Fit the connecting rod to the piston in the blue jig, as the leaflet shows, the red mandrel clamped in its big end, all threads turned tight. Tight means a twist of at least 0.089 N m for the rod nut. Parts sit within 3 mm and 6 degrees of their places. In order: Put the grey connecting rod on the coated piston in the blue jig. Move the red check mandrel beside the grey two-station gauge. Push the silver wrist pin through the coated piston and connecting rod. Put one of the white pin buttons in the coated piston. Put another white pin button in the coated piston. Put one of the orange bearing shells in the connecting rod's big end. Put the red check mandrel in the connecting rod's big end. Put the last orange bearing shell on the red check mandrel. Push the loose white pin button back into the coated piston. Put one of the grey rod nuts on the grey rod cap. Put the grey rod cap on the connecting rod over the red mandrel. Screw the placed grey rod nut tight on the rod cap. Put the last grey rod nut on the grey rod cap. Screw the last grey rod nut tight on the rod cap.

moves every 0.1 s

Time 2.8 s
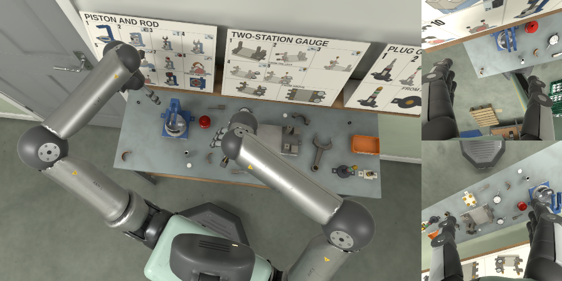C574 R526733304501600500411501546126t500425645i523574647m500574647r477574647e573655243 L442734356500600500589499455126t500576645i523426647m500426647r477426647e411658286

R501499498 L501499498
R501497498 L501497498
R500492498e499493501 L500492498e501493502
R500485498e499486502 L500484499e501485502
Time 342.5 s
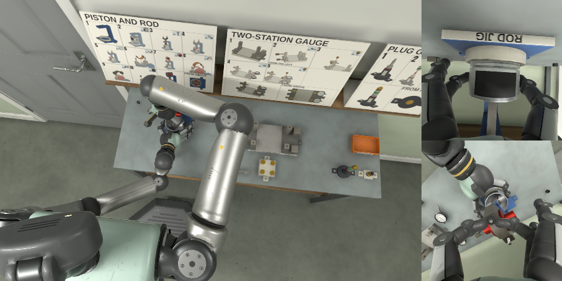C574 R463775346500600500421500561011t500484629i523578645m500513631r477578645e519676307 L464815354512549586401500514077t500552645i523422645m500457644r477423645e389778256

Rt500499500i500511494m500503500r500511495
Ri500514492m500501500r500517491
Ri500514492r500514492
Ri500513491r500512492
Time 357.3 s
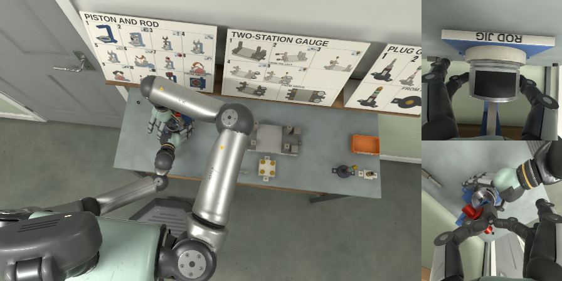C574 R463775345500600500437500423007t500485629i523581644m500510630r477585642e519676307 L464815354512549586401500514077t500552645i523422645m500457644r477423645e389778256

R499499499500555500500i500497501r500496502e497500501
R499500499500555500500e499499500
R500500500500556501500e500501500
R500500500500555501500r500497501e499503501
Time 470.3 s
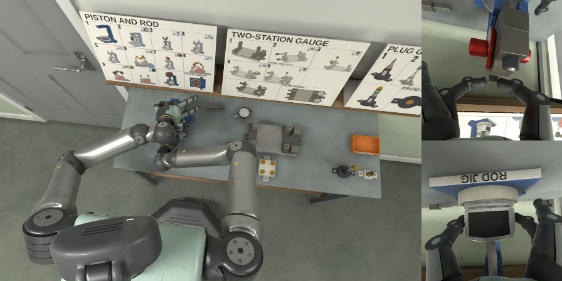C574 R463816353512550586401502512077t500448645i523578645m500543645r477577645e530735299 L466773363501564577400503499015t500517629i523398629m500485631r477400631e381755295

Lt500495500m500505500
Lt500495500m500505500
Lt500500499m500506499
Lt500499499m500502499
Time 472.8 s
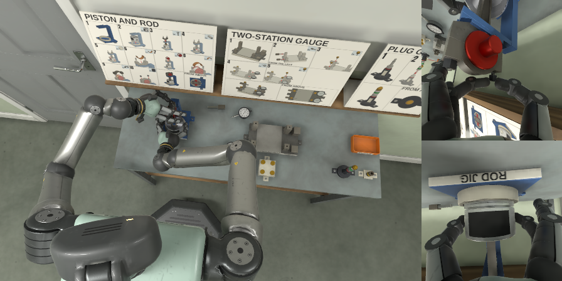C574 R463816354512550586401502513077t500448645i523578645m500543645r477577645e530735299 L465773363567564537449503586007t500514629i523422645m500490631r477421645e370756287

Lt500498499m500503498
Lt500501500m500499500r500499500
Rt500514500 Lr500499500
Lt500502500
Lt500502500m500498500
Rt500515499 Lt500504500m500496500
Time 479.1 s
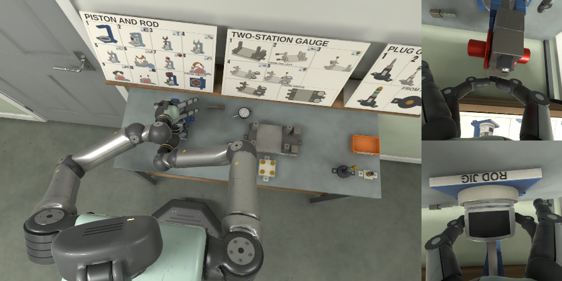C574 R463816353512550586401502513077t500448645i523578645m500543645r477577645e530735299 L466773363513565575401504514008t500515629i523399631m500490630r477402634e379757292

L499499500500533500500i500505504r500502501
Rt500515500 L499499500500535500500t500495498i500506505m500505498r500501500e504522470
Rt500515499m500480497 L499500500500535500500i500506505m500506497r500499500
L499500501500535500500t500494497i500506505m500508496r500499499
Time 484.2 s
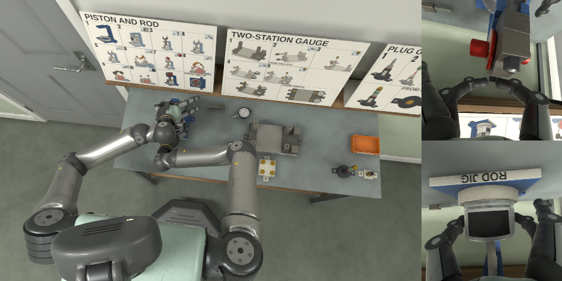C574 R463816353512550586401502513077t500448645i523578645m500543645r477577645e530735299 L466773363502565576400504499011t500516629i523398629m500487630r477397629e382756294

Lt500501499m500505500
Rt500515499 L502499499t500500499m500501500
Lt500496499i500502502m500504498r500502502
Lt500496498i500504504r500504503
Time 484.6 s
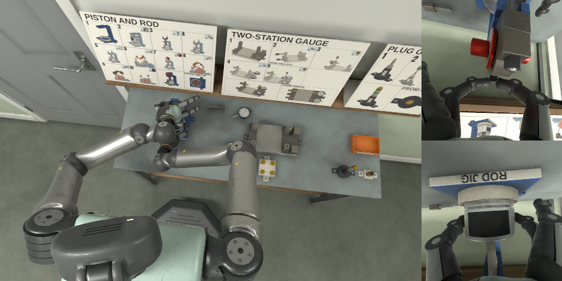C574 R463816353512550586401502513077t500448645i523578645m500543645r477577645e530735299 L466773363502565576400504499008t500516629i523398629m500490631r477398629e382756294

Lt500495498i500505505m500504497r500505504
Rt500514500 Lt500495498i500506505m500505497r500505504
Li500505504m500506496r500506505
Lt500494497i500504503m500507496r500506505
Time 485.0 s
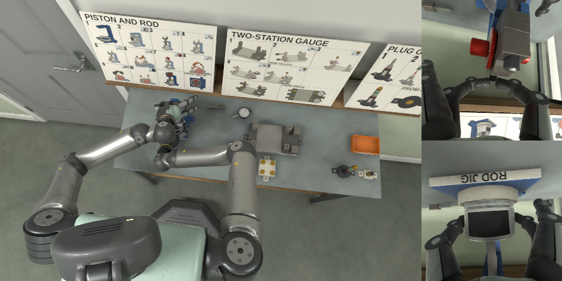C574 R463816353512550586401502513077t500448645i523578645m500543645r477577645e530735299 L466773363502565576400504499007t500515629i523404635m500490631r477403634e382756294

Rt500515500 L501500499500501500500i500506504m500508495r500507505
L501500499500512500500t500493497i500506504m500509495
L500500499500526500500t500493496i500507504m500510494r500504503
Rt500515499 L499499500500534500500i500507504r500505503e496529457
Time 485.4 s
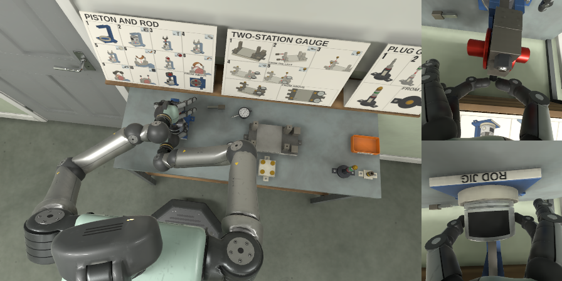C574 R463816353512550586401502512077t500448645i523578645m500543645r477577645e530735299 L466773363516565574402504517007t500515629i523410639m500490631r477410639e378760287

L499499500500535500500i500507504
L499500501500535500500i500507504r500502501e507509487
Rt500514500 L499500501500534500500i500507504r500503501
L499501501500534500500r500503502
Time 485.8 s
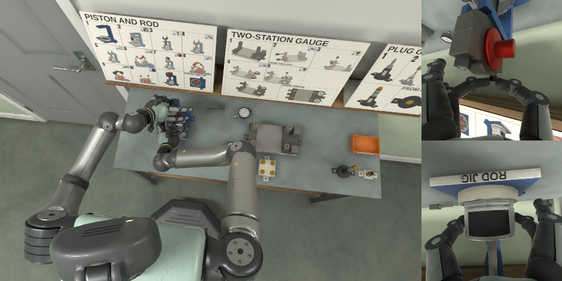C574 R463815353512550586401502513077t500448645i523578645m500543645r477577645e530735298 L466773363551564557424504564007t500515629i523418643m500490630r477414641e379765280

L499501501499534500500
L499500501499523500500r500504502e489481522
Rt500515499 L501500500500510500500i500501500r500501500
L502500499500502501500
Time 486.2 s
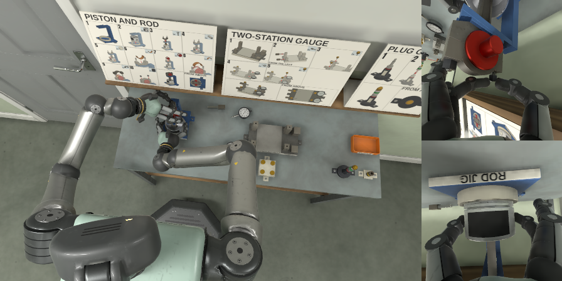C574 R463816353512550586401502513077t500448645i523578645m500543645r477577645e530735299 L465773363567564537449505586007t500515629i523421645m500490630r477418644e374759287

Li500501500r500501500
Lr500503501
hold
Lr500503501
Rt500514500 Lt500494498m500508496
Lt500498499m500503498r500499500
Lt500501500m500499500
Rt500515500
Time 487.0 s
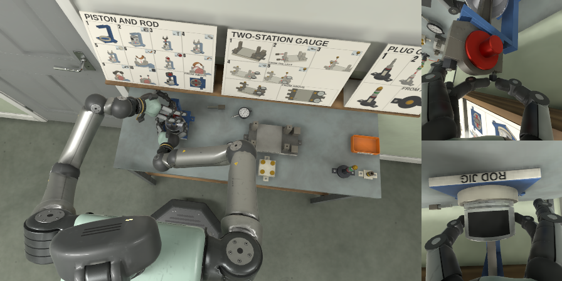C574 R463816353512550586401502513077t500448645i523578645m500543645r477577645e530735299 L465773363567565536449504586007t500515629i523422645m500490630r477421644e374758287

Lt500502500m500499500
Lm500498500
Rt500515499 Lt500503500m500497500
Lt500503500
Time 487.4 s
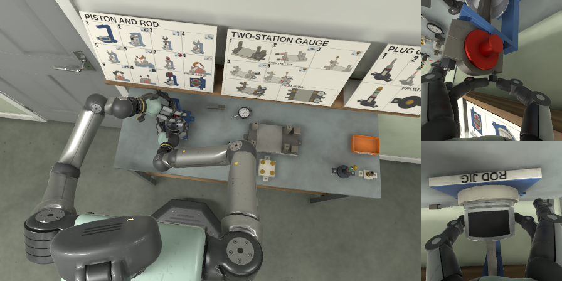C574 R463816353512550586401502513077t500448645i523578645m500543645r477577645e530735299 L466773364567565536449504586011t500516629i523422645m500488630r477420644e374758287

hold
Rt500514500 Lt500500501i500491495m500498500r500492495
L501499498500498500500t500499500i500484491r500487492
L502499498500483500500t500498500i500483490r500484490
Rt500515500 L503499497501465500500i500485490r500487491
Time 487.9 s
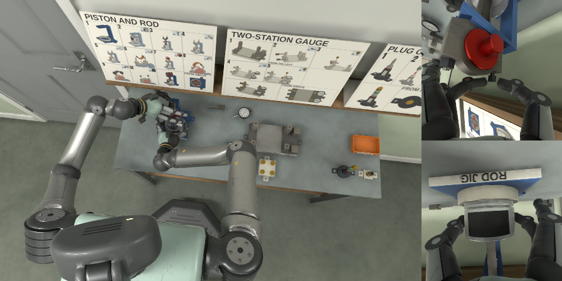C574 R463816354512550586401502513077t500448645i523578645m500543645r477577645e530735299 L466774364563565543440505580015t500518629i523409638m500485630r477409638e375760285

Rt500515499 L504498496501459500500i500490492r500490493
L504497496500460500500i500493494r500493495e514510492
L504498496500460500500e500490517
L503499497500459500500e499474539
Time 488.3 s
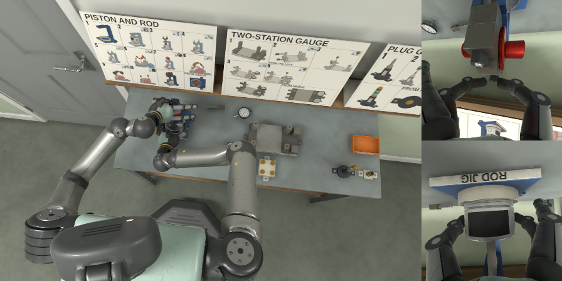C574 R463816353512550586401502513077t500448645i523578645m500543645r477577645e530735299 L466773364532565569408505539015t500518629i523400631m500485630r477399630e379764283

Rm500479497 L501500497500464500500r500499499
Rt500514500 L500499498501479501500r500498498
hold
Lt500499500
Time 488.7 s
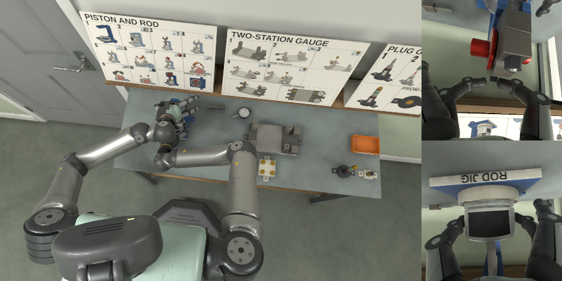C574 R463816353512550586401502512077t500448645i523578645m500543645r477577645e530735299 L466773364502565576400504499015t500517629i523399630m500485630r477400631e382756294

Rt500515500
Li500499500r500497497
Rm500480497
hold
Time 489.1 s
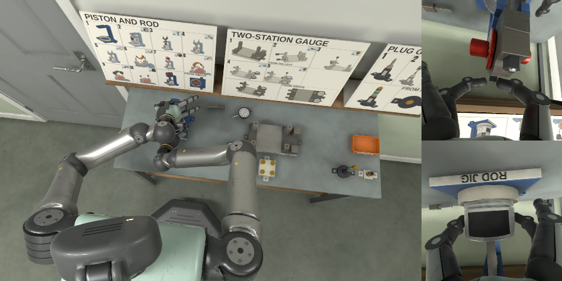C574 R463816353512550586401502513077t500448645i523578645m500543645r477577645e530735299 L466773363502565576400505499014t500517629i523397629m500485630r477400631e382756294

hold
Rt500515499 Lr500496497
hold
Lr500498498
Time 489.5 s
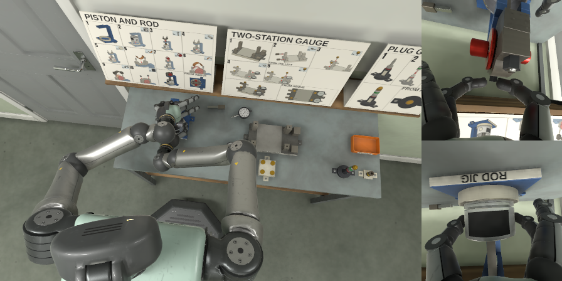C574 R463816353512550586401502513077t500448645i523578645m500543645r477577645e530735299 L466773363502565576400504499014t500517629i523398630m500485630r477398629e382756294

Rt500514500
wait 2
Rt500515500
Rt500515499 Lt500498500i500500499m500502501
Lt500495500m500505501
L501499498t500500499m500505500
Lt500501500m500505500
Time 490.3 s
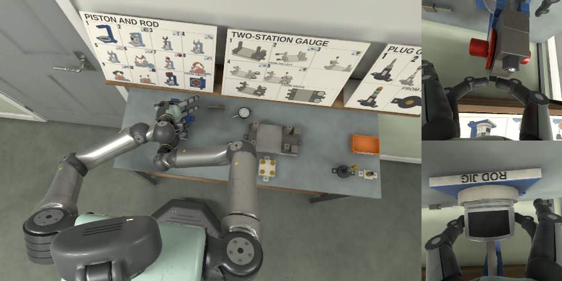C574 R463816353512550586401502513077t500448645i523578645m500543645r477577645e530735299 L466773363502565576400504499009t500515629i523401632m500488631r477398629e382756294

Rt500514500 Lm500506500
Lm500505500
L500499499500504500500t500499500m500501500
Rt500515500 L499500499500517500500t500496498i500496497m500503497r500501501
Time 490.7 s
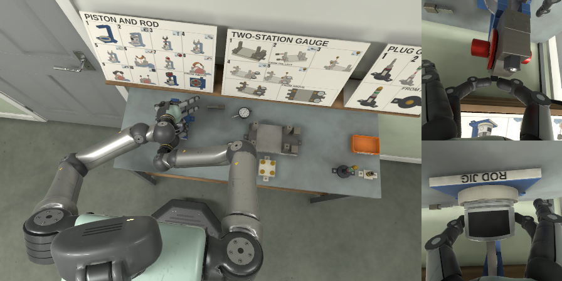C574 R463816353512550586401502512077t500448645i523578645m500543645r477577645e530735299 L466773363504565576400504501007t500517629i523402633m500492632r477398629e382757293

L499499500500529499500i500499499m500504496r500505504
L499499500500534499500t500494498i500501500m500506497r500506505e506531457
L498499500501535500500i500503503m500507497r500506505
L499500501500535500500t500494497i500506505m500508496r500506505
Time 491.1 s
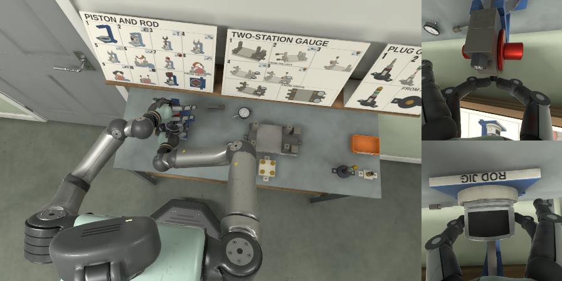C574 R463815353512550586401502513077t500448645i523578645m500543645r477577645e530735299 L466773363539565566412505547007t500516629i523402633m500491631r477403633e381768278

Rt500515499 L499500501499535500500t500494497i500506505m500509495r500506505
L500500502499535501500t500493496i500506505r500507505e483478527
L500500502500530501500m500510494e478472529
Rt500514500 L500500501500517500500
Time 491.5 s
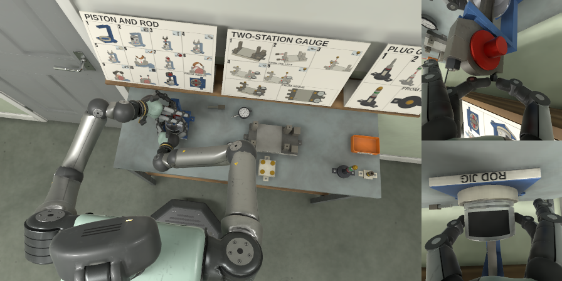C574 R463816353512550586401502513077t500448645i523578645m500543645r477577645e530735299 L466773363565565540445504583007t500516629i523408638m500491631r477410639e375760286

Li500502501m500511494r500504502
Lt500493496i500501501r500505503
Rt500515500
Rt500515499 Li500499499r500505503
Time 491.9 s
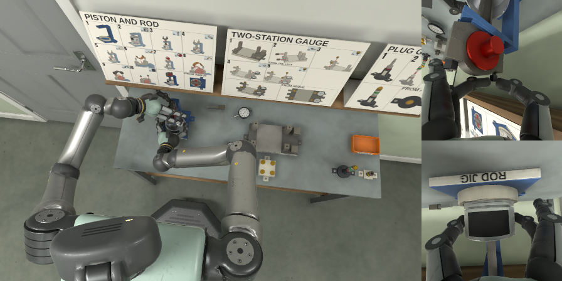C574 R463816353512550586401502513077t500448645i523578645m500543645r477577645e530735299 L465773363567565536450505586007t500516629i523412641m500491631r477415642e374758287

Lt500496498i500499500m500507497r500502501
Lt500499500m500501500r500498499
Lt500501500m500499500
Rt500514500 Li500499500r500497498
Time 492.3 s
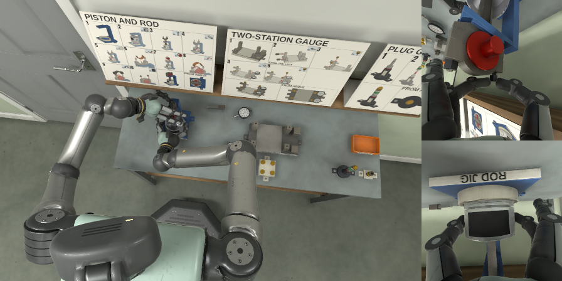C574 R463816353512550586401502513077t500448645i523578645m500543645r477577645e530735299 L465773363567565536450505586007t500516629i523412641m500491631r477415642e374758287

Lt500502500m500498500
Lt500502500
Rt500515500 Lt500504500m500496500
L501499499
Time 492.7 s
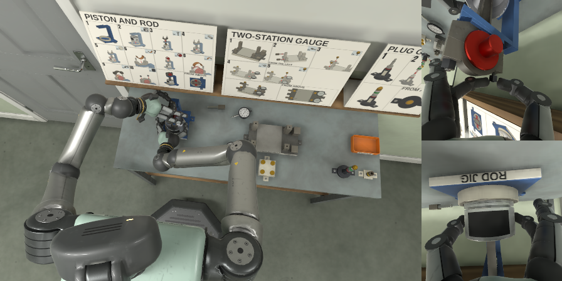C574 R463816353512550586401502513077t500448645i523578645m500543645r477577645e530735299 L466773363567565536449505586012t500518629i523413642m500488631r477414641e374758288

Rt500515499 Lt500501500m500497500
Lt500499500i500493495m500497500r500494496
Lt500497500i500491493m500499500r500489493
Li500487490r500487491
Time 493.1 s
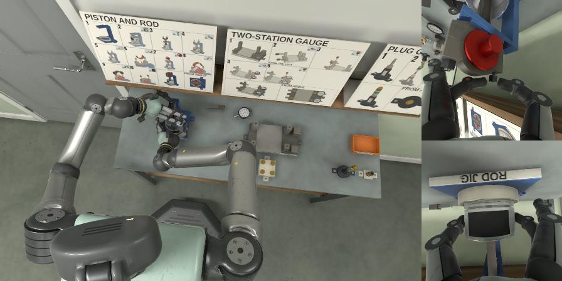C574 R463816353512550586401502513077t500448645i523578645m500543645r477577645e530735299 L466773364567565536449504586016t500519629i523411640m500485631r477409638e374758288

Rt500514500 L501499498500491500500i500488491r500490492
L503499497500473500500i500491493r500494495
L504499496500460500500r500496497
L504497496500457500500i500496496
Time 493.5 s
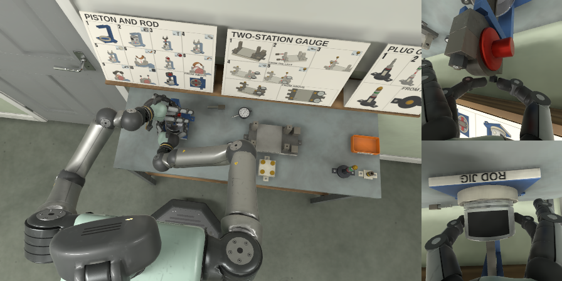C574 R463816353512550586401502513077t500448645i523578645m500543645r477577645e530735299 L466774364551565556423505564014t500517629i523401633m500485631r477400632e377764282

Rt500515500 L505497497500457500500i500496497e508498507
Rt500515499 L504499497500457500500e500478533
L501500497500460500500
L500500498501475501500
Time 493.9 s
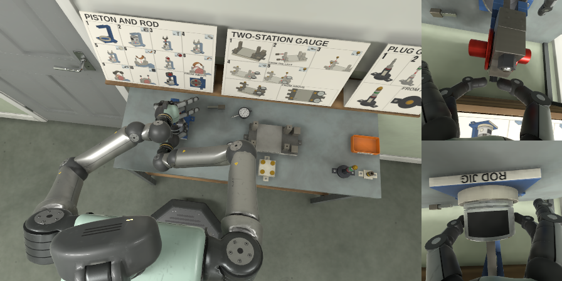C574 R463816353512550586401502513077t500448645i523578645m500543645r477577645e530735299 L466773363509566575400506506015t500517629i523398630m500485631r477399631e381759290

Rt500514500
hold
L500498498500500500500t500499499
Rt500515500
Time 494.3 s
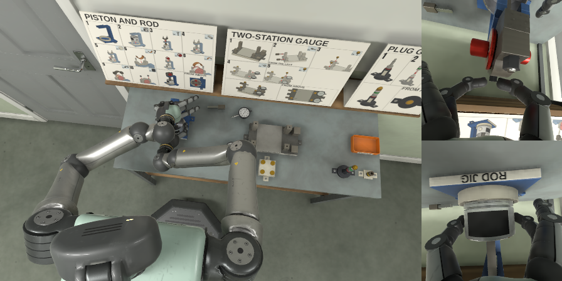C574 R463816353512550586401502513077t500448645i523578645m500543645r477577645e530735299 L466773363503565576400505499014t500517629i523398629m500485631r477399631e383757293

Rt500515499
Lt500498500m500502500
Lt500495500m500505500
Lt500500501m500505500
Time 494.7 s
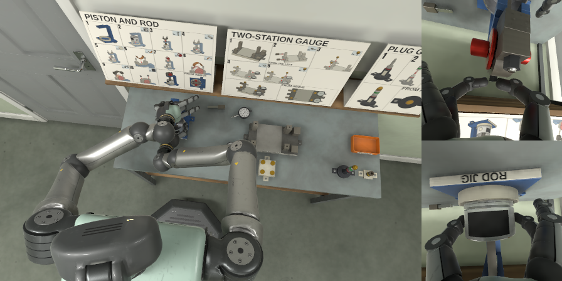C574 R463816353512550586401502513077t500448645i523578645m500543645r477577645e530735299 L466773363503566576400505499012t500516629i523398629m500487631r477399631e383758293

Rt500514500 Lt500501500m500505500
Lm500505500
Lm500505500
Rt500515500 Lt500499499m500501499
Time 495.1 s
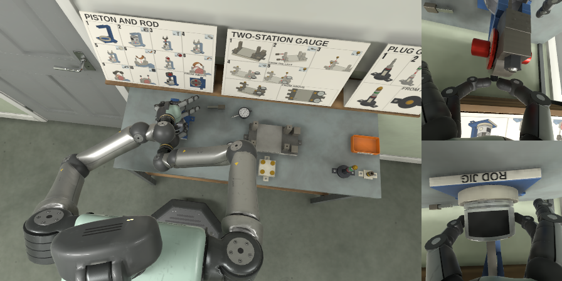C574 R463816353512550586401502513077t500448645i523578645m500543645r477577645e530735299 L466773363503565576400505499007t500517629i523398629m500492631r477399631e383758293

Lt500496498i500502502m500504497r500499499
Li500505504r500501501
Rt500515499 Lt500495499m500506497r500503502
Lt500495498i500505504m500507496r500504503
Li500506505r500504503
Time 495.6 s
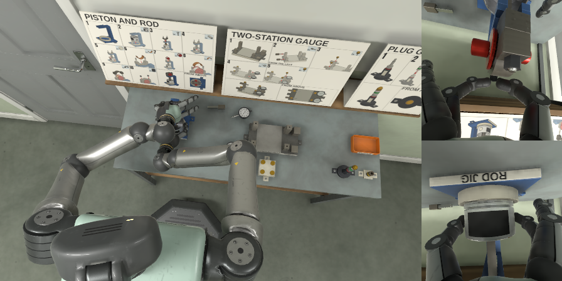C574 R463816353512550586401502513077t500448645i523578645m500543645r477577645e530735299 L466773363503565576400505499007t500516629i523402633m500491631r477402633e383758293

Rt500514500 L500500499500502500500t500494497i500506505m500509495r500506505
L500500499500514500500i500507505m500509494r500507505
L500500499500528500500t500493497i500503502m500510494
Rt500515500 L499499500500534500500
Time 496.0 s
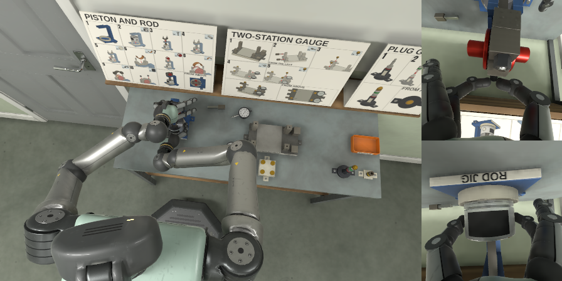C574 R463816353512550586401502512077t500448645i523578645m500543645r477577645e530735299 L466773363518566573402505520007t500516629i523410639m500491631r477410639e379762286

Rt500515499 L499499500500535500500i500503502m500511493r500505503e508520472
L499500501500535500500t500493496i500505503r500506504
L499500501500535500500
L499500501499535500500
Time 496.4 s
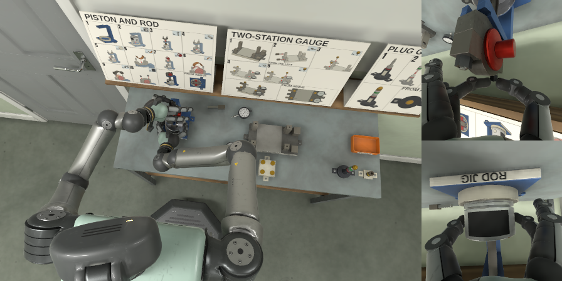C574 R463816353512550586401502513077t500448645i523578645m500543645r477577645e530735298 L466773363552565555425504566007t500516629i523413641m500491631r477415642e379765281

Rt500514500 L499500501499533500500i500504502m500511494e480474528
L500500501499521500500
Li500504502r500499499
L501500499500501500500
